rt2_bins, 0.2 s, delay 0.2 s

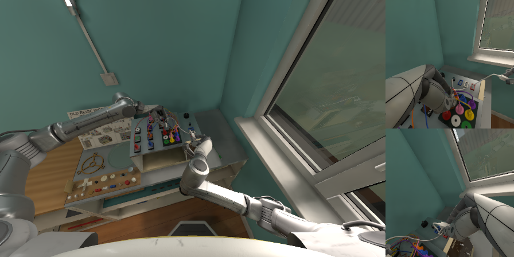R 527 -10 1115, 75 44 -50, 50 -86 0, 1, tips 16 38 135, 17 62 135, 7 48 68, -11 47 61. L 627 156 1115, -25 -42 -87, -86 50 0, 0, tips 17 -39 134, 17 -60 135, 7 -48 68, -11 -46 60. Base. Head 0 49. Camera 134 2 1636, 66 0 -75, 0 -100 0

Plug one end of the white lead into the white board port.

0 128 128 128 128 128 128 255 128 128 128 128 128 128 128 128 128 128 128 128 121 133 112 126 125 128 255 128 128 128 128 128 128 128 128 128 128 128 128 128 128 128 128 128
